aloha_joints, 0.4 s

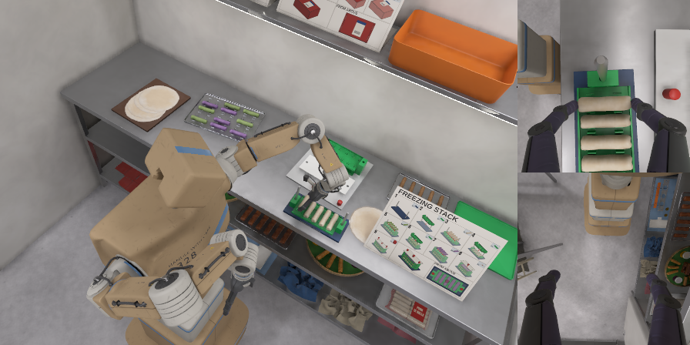R joints 136 -2 -103 107 -61 39 113, 282 -33 242, 0 0 -100, 0 100 0, 126, tips 0 -74 146, 0 74 147. L joints -51 133 8 95 -55 33 31, 263 517 64, -35 0 -94, 0 100 0, 77, tips 0 48 146, 0 -45 147. Torso joints 532. Base. Camera 485 -447 1414, -27 57 -78, 84 53 9
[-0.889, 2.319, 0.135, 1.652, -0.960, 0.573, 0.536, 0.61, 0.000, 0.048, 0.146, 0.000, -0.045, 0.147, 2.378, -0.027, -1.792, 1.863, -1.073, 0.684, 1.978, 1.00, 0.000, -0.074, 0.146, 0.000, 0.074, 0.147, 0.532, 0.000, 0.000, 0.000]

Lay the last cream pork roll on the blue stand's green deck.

[-0.969, 2.313, 0.159, 1.633, -0.917, 0.540, 0.556, 0.49, 0.000, 0.046, 0.146, 0.000, -0.042, 0.147, 2.378, -0.027, -1.792, 1.863, -1.073, 0.684, 1.978, 1.00, 0.000, -0.074, 0.146, 0.000, 0.074, 0.147, 0.532, 0.000, 0.000, 0.000]
